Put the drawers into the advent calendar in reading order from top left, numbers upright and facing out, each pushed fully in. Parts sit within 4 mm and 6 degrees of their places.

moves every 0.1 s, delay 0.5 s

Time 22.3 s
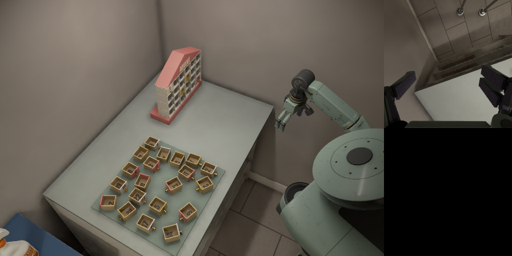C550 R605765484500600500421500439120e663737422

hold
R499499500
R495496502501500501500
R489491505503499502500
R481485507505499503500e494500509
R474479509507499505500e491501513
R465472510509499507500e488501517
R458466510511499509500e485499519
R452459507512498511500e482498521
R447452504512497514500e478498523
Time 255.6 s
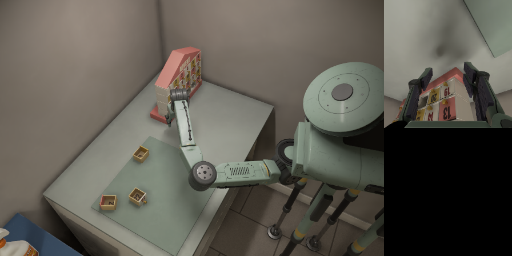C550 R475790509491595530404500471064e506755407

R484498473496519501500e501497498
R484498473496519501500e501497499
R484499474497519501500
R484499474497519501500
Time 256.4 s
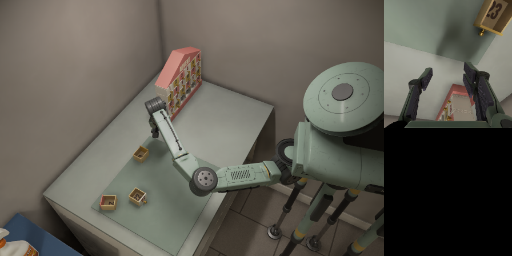C550 R462789487506597521404500526064e507757403

R484498474497519503500e501493500
R483499474497519503500e502493500
R483498475498519503500e503487500
R484498474498519503500e502488500
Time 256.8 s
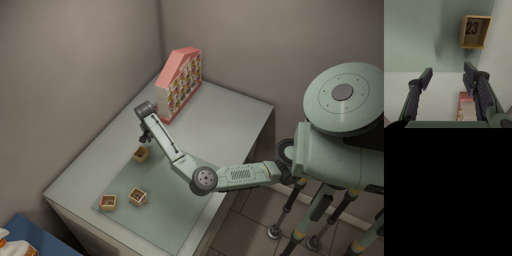C550 R454788476510598516415500553064e507755403

R484498474498518503500
R483499474498518503500
R483499474498519503500
R484499475498519503500
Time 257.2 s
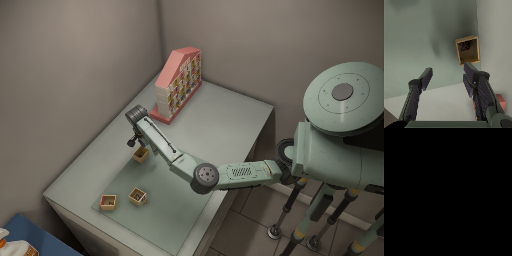C550 R446788463510599508436500577064e508749403

R483499474499519504500
R482499474499520504500e502497497
R484499475499519503500e501497499
R486498478499516503500e501497499
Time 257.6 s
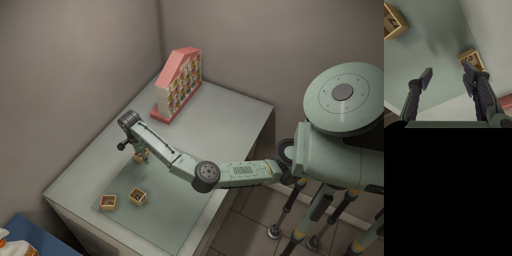C550 R440787453508600504456500590064e508748403

R488499482500513503500
R493499490500507502500
hold
hold
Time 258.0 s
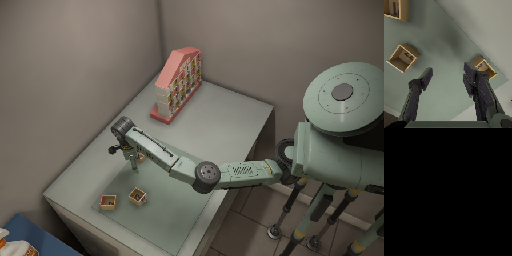C550 R433786442503600501483500599064e509748402

hold
hold
B501505500
B504512500
